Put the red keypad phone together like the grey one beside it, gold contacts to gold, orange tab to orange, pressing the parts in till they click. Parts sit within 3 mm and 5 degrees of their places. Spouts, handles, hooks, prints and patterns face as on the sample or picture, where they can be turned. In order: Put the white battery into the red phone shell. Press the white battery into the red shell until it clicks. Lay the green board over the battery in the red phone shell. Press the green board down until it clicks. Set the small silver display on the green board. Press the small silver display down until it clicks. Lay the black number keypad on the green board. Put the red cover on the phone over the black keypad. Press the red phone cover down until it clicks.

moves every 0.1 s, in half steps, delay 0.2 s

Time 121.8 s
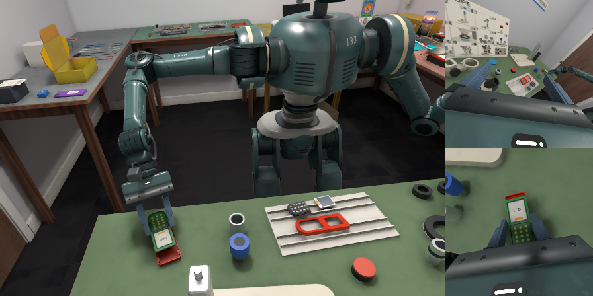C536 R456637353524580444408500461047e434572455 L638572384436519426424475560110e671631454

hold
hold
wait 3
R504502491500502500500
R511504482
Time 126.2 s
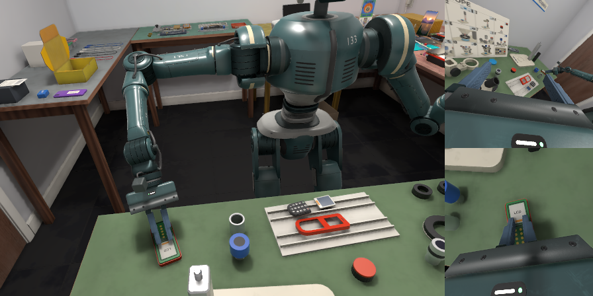C536 R459640348524578441408499462016e434571448 L638572385436519426424475560110e671631454

R499554503
hold
hold
hold
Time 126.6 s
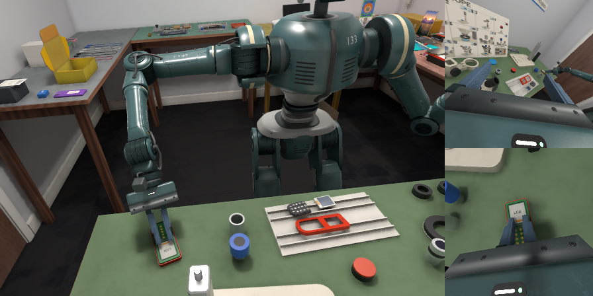C536 R459641348524577441407499462016e434571448 L638572385436519426424475560110e671631454

R499526503
R498500505
R500486504
R502472503503500501530
R513454502500496500500
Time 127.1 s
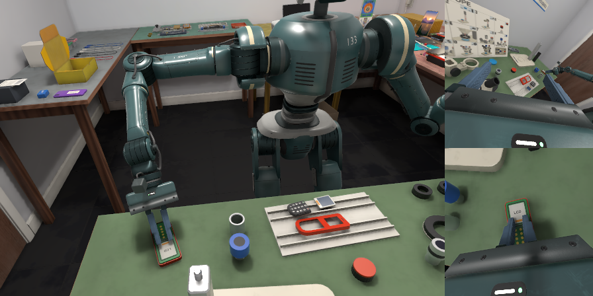C536 R458641348524579443408500462016e434571449 L638572384436519426424475560110e671631454

R526446506497490499500
R555442512497478499500e502504515
R584446522496466498500e500508509
R596456524495462496500
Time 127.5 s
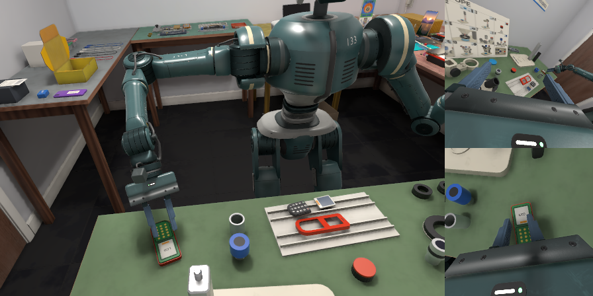C536 R461632349525579444409500459038e434571451 L638572384436520426424475560110e671631454

R599468524495460496500
R599476524495460496500
R600482526495460496500
R599488524495460496500
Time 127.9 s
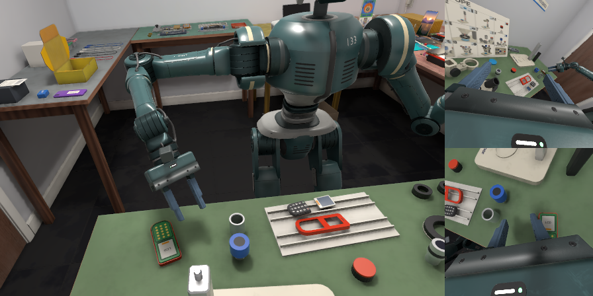C536 R479623353540577450422500437046e434571452 L638572384436519426424475560110e671631454

R599490524497460495500
R599492524497460495500
R597494525496460493500
R597498525496460493500
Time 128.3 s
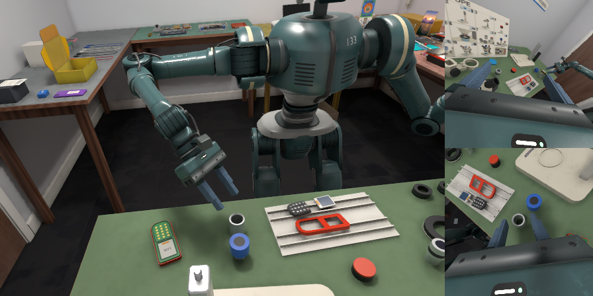C536 R500620358555574462443500418046e435570446 L638572384436519426424475560110e671631454

R597502525499460494500e516486436
R600504526499460494500e520482426 Le496498505
R597508525499462494500e527482422
R597510525499460494500
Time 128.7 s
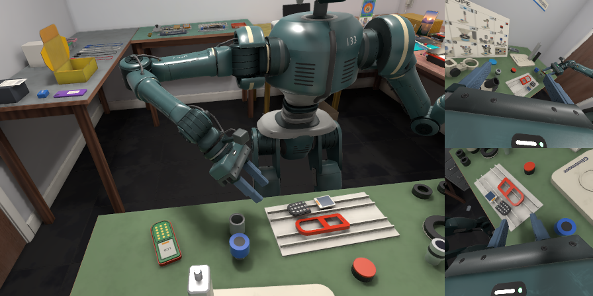C536 R520619364567571478469500405046e437568434 L638572384436519426424475560110e671631454

R596514524499460494500
R594520525501460493500
R593526526501462493500
R581536521500468496500
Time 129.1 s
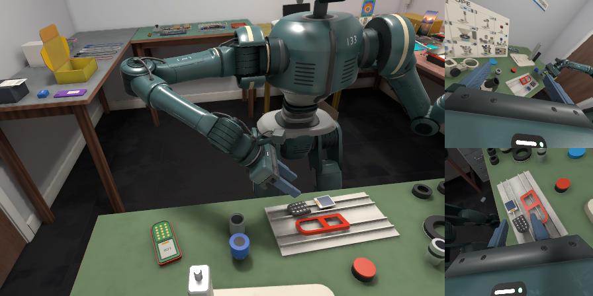C536 R540621369574568498497500400046e443565417 L638572384436520426424475560110e671631454

R564542516501476497500
R537534509501486497500
R514524504499494498500
R502512499
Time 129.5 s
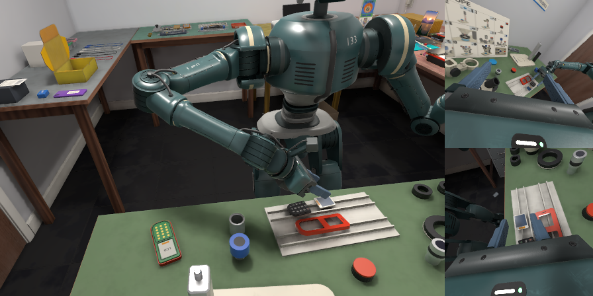C536 R557628374574565516521501402046e454569401 L638572384436520426424475560110e671631454

R500506500500500500500
hold
hold
hold
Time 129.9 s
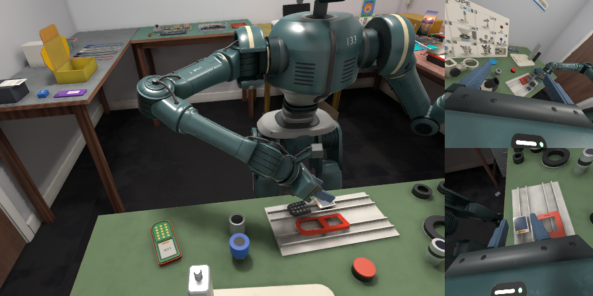C536 R559631374574564518524500403046e456571399 L638572384436519426424475560110e671631454

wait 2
R505512502
R512524505
R512530505
R509528504503500501500
R505524502e508508493
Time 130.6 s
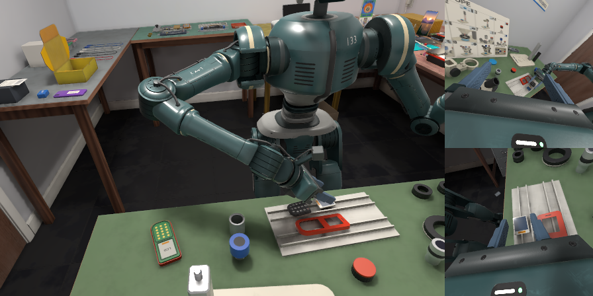C536 R560633375574564518524501403046e457573399 L638572384436519426424475560110e671631454

R503520501e506504494
R500512500e504498495
Re500502500
hold
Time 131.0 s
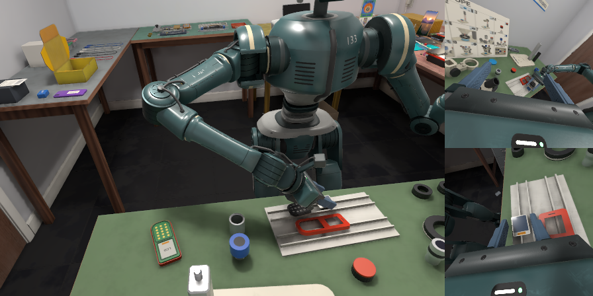C536 R561639375574564519524502403046e459574397 L638572384436519426424475560110e670631454

hold
hold
R500500500500500500483
hold
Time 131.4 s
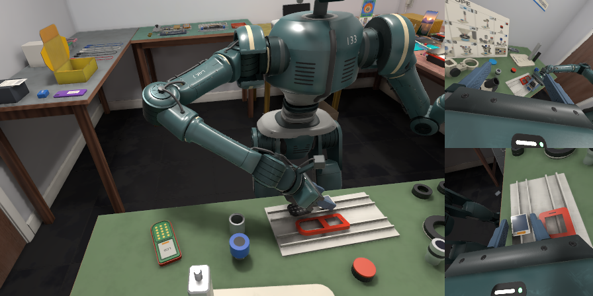C536 R561639375574564519524502403046e459575397 L638572384436519426424475560110e671631454

hold
hold
hold
hold
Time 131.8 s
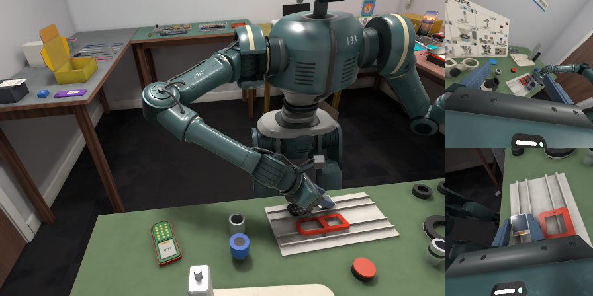C536 R561639375574564519524502403035e459575397 L638572384436519426424475560110e671631454

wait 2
R500488500
R498474501
R492458498500502500500
R481446495500506500500
R457438485500518500500
R433436479499528498500
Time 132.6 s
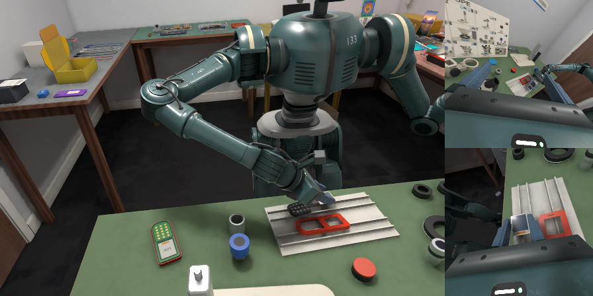C536 R561634375574564519523502403035e458572398 L638572384436519426424475560110e671631454

R412446474499534498500
R405458471500536500500
R404470469500538500500
R406478468500538500500
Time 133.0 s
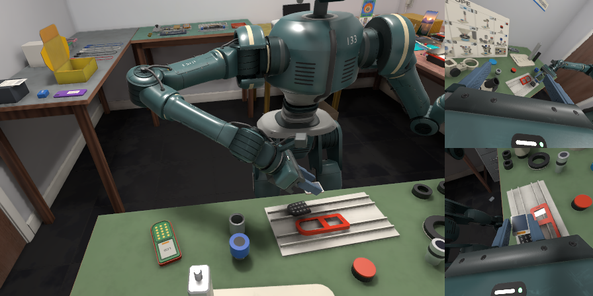C536 R548622371577564505505501400035e447567411 L638572384436519426424475560110e670631454

R404484469500538500500
R404488469500538500500
R404492469500540500500
R404496469500540500500
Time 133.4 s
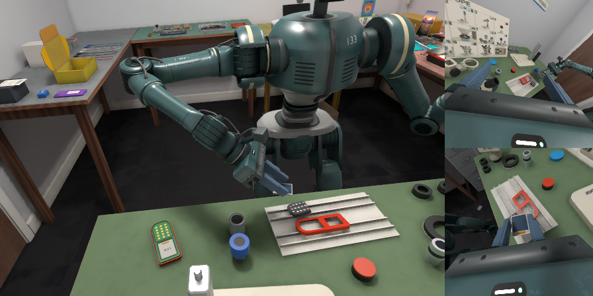C536 R528617364575564484478501402035e438567429 L638572384436519426424475560110e670631454

R402502469500540500500
R402504469500538500500e495512551
R403508470500538500500e498512545
R404512469500538500500e500512541
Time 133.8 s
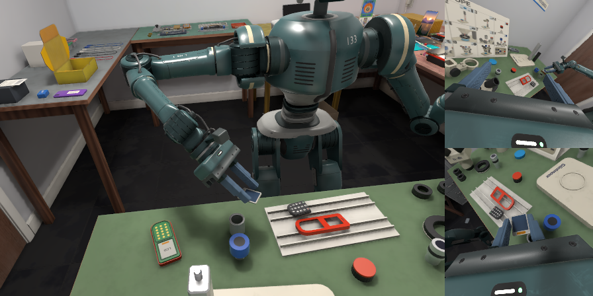C536 R508616358568564463451501413035e435569443 L638572384436519426424475560110e670631454

R404516469500540500500e500508532
R403522470501540502500
R403530470501540502500
R404538469498538501500
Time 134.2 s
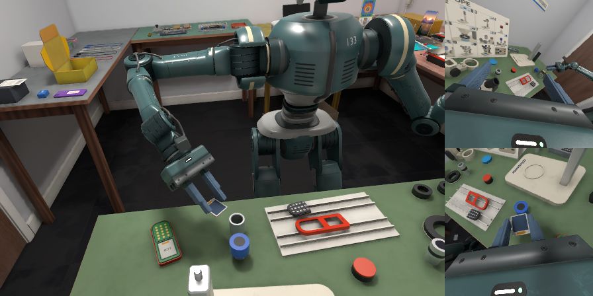C536 R488618351555564446429501429035e434571451 L638572384436519426424475560110e671631454

R411550473498536501500
R420560477500532500500
R444562483501522502500
R469552490501514502500
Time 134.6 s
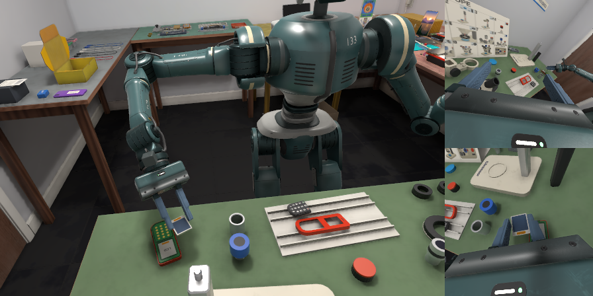C536 R469626345538564433413501451035e434571453 L638572384436519426424475560110e671631454

R486536496
R495520498
hold
hold
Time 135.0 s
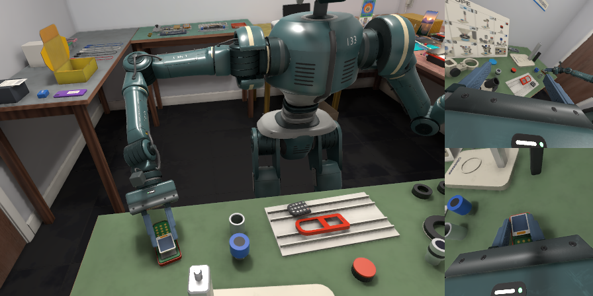C536 R461636343530565430408500461035e434571450 L638572384436519426424475560110e671631454

hold
hold
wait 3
R503504498
R505508497
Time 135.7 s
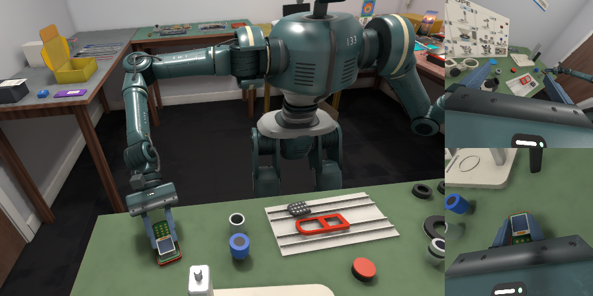C536 R460638343530565430408500461035e434571449 L638572384436519426424475560110e671631454

R505508497
R502506499
R500506500
R500506500
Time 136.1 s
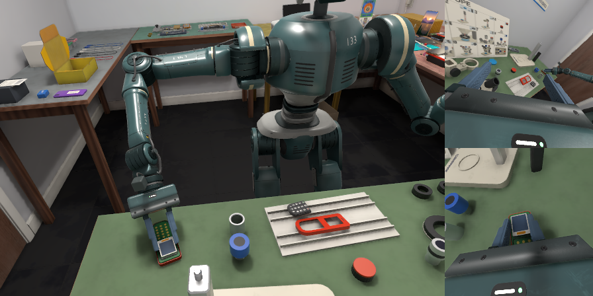C536 R461639342530565430408500461035e434571448 L638572384436519426424475560110e671631454

hold
R500502500500500500510
R500502500500500500506
hold
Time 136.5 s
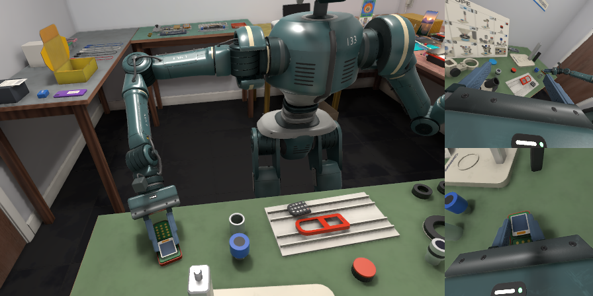C536 R461639342530564430408500461037e434571448 L638572384436519426424475560110e671631454

hold
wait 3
R500492500
R498488501500500500472
R498490501
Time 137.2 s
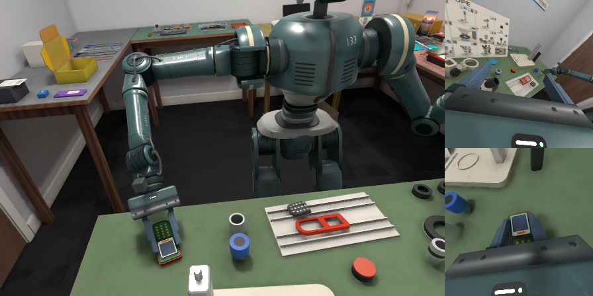C536 R461640342530565430408500461041e434571448 L638572384436519426424475560110e671631454

hold
hold
hold
hold
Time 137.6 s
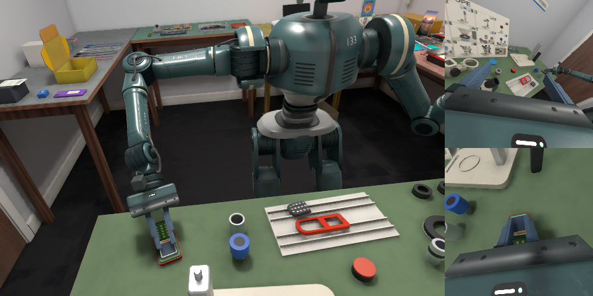C536 R461638343530565430408500461018e434571449 L638572384436519426424475560110e671631454

hold
R500502500
R500504500
R500508500
R500510500
R500510500
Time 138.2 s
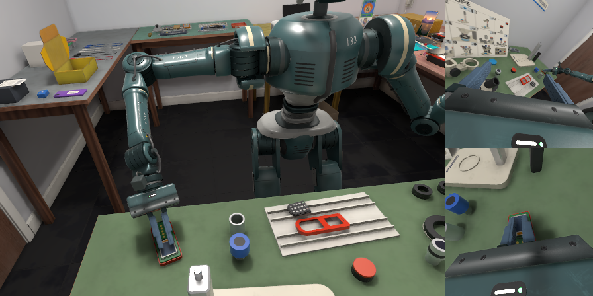C536 R461638342530564430408500461013e434571448 L638572384436519426424475560110e671631454

R501512502500500500500
R499516503
R499520503
R498522504
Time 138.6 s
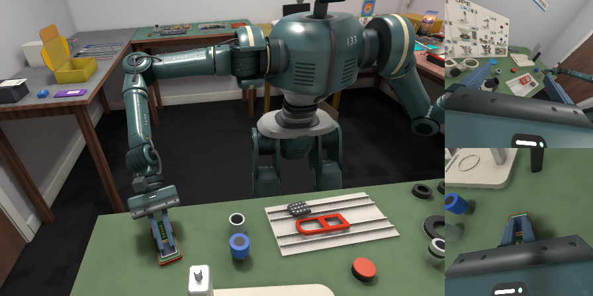C536 R461639342530564429408500461013e434571448 L638572384436519426424475560110e671631454

R498526504
R498530504
R498532505
R497534506
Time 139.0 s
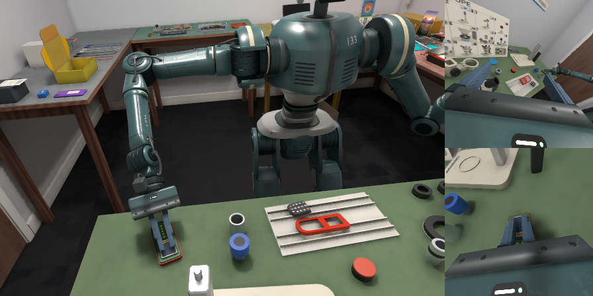C536 R461639342530562428408499461013e435571447 L638572385436519426424475560110e671631454

hold
hold
hold
R498516508
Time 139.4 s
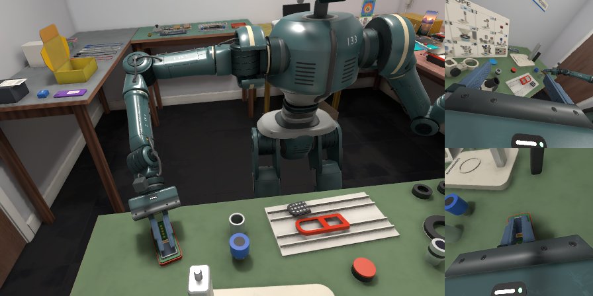C536 R462639342530561427408499462013e435571447 L638572385436519426424475560110e671631454

R498498508
R498486504
R500472500503500501533
R512456505500494500500
